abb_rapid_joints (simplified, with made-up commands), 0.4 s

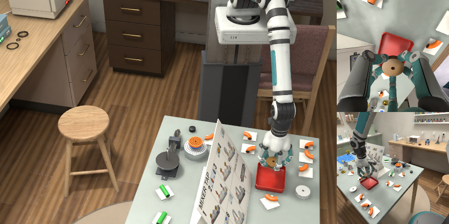R joints -5 58 84 1 39 -35, 649 75 102, 0 0 -100, 77 64 0, 46, tips 0 -29 146, 29 -9 147, 19 26 147, -19 25 147, -30 -10 147. Torso joints 868. Base. Camera 1908 -345 1419, -76 2 -65, 2 100 0
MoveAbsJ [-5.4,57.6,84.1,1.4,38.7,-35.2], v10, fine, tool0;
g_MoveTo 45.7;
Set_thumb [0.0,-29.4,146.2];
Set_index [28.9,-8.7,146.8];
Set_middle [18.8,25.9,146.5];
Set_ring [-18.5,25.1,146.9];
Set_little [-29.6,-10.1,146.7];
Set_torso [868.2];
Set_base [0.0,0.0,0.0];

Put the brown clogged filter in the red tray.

MoveAbsJ [-5.0,64.6,80.5,1.5,35.2,-35.7], v150, fine, tool0;
g_MoveTo 31.0;
Set_thumb [0.0,-18.8,141.3];
Set_index [10.4,-2.9,138.6];
Set_middle [6.0,11.7,138.6];
Set_ring [-6.1,8.4,137.9];
Set_little [-12.6,-0.1,138.7];
Set_base [-0.1,0.0,0.0];
